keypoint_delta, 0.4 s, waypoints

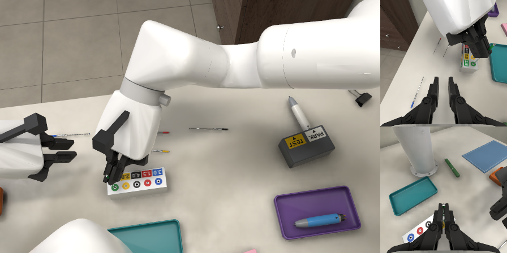R -139 664 215, -36 61 -71, -89 0 45, 3. L -248 668 256, 71 66 24, 32 0 -95, 18. Camera 768, 0 91 42, 100 0 0

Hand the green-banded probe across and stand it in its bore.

R500523500496500502504501498 L500500500
